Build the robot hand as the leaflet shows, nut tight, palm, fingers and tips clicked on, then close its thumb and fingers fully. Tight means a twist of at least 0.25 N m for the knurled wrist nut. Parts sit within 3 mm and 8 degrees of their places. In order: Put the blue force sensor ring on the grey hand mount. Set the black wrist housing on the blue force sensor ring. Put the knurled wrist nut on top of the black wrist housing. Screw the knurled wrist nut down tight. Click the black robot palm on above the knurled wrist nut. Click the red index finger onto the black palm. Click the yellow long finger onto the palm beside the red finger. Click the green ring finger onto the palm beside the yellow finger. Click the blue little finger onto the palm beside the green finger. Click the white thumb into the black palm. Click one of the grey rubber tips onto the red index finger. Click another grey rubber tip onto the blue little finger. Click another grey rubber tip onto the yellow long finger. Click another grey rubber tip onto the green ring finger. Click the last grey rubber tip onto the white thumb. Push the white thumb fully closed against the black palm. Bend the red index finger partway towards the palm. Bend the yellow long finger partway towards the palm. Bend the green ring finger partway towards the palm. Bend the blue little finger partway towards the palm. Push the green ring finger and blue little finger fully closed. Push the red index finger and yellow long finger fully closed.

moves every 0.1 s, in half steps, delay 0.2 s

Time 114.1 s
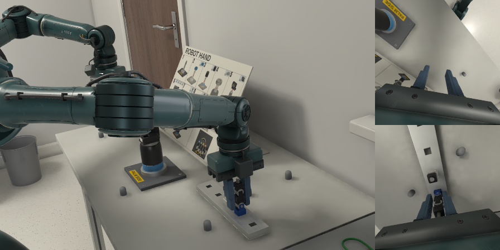C521 R518636462499600500591500541025e475556406 L436611574500600500418500558040e367543604

hold
R498500498500500500492
hold
hold
R498496500
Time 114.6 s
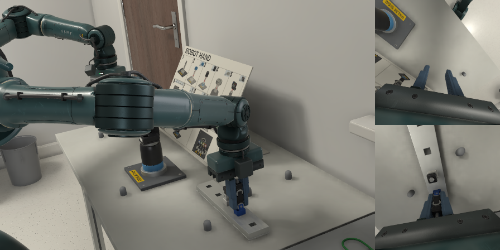C521 R518636462500600500591500541017e475556406 L436611574500600500418500558040e367543604

R498490500
R498468500
R500446500
R500436498
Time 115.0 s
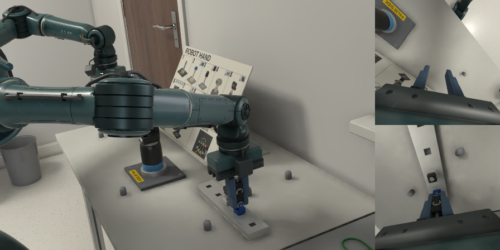C521 R518635462500600500591500541017e475555405 L436611574500600500418500558040e367543604

R500442500
R500464500
hold
R500500500
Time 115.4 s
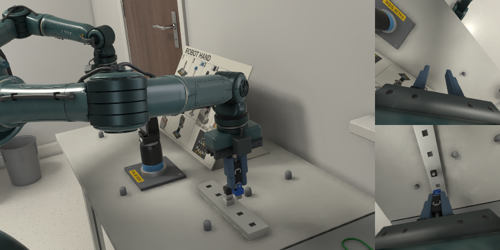C521 R518622462500600500591500542017e474552403 L436611574500600500418500558040e367543604

hold
R500496502
R500472502
R498446509
R490434531e503472514
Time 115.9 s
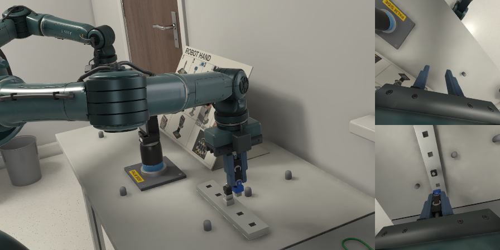C521 R518621462500600500591500542017e474552403 L436611574500600500418500558040e367543604

R483430555
R478430570
R475436577
R474436581
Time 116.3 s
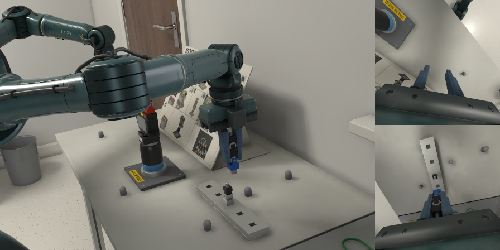C521 R516608468500600500591500542017e474547406 L436611574500600500418500558040e367543604

R474436581
R474438579
R472440582e504460567
R466444583
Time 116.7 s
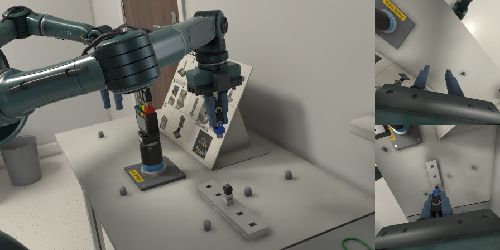C521 R511596483500600500591500542017e478540418 L436611574500600500418500558040e367543604

R459450584
R450462584
R444474583
R438484583
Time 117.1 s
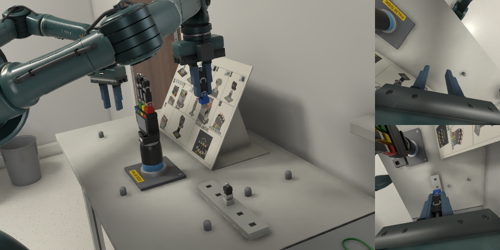C521 R503582503500600500591500542017e478533433 L436611574500600500418500558040e367543604

R433492582
R431496580e483484567
R429498578502500500500
R429500572
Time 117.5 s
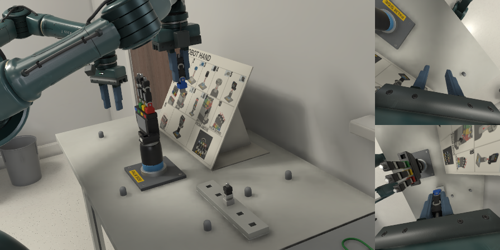C521 R489578521500600499591500542017e476529448 L436611574500600500418500558040e367543604

R430502564
R435502538
R439502511
R447504489
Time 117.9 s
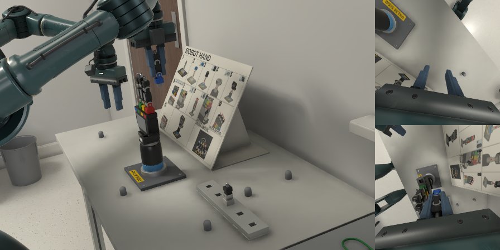C521 R474578537500600500591500542017e472527462 L436611574500600500418500558040e367543604

R457506480
R475504487500500502500
hold
hold
